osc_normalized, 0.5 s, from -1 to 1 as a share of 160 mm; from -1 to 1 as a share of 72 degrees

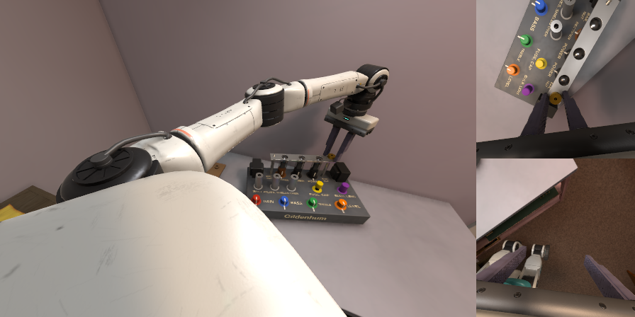R 330 -260 1093, 0 0 -100, 0 -100 0, 128. L 630 315 971, 0 0 -100, -8 100 0, 31. Base. Head 62 40. Camera 110 75 1337, 36 68 -64, 88 -47 0

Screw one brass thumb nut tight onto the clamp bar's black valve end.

[0.000, 0.000, 0.000, 0.000, 0.000, 0.000, -1.00, 0.000, 0.000, 0.000, 0.000, 0.000, 0.037, 0.99, 0.000, 0.000, 0.000, 0.000, 0.000]
